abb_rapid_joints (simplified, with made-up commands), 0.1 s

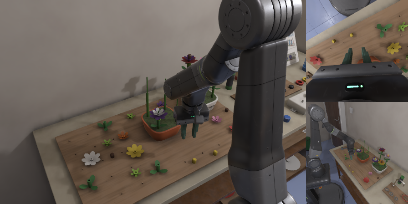R joints -17 26 107 0 47 17, 436 49 137, 0 0 -100, 0 100 0, 28. Torso joints 456. Base. Camera -200 301 794, 78 -15 -60, -19 -98 0
MoveAbsJ [-17.3,26.1,107.2,0.0,46.5,17.2], v10, fine, tool0;
g_MoveTo 28.3;
Set_torso [455.6];
Set_base [0.0,0.0,0.0];

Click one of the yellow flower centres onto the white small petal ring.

MoveAbsJ [-15.9,29.0,112.8,-0.2,38.1,15.9], v300, fine, tool0;
Set_base [-0.2,0.0,0.0];
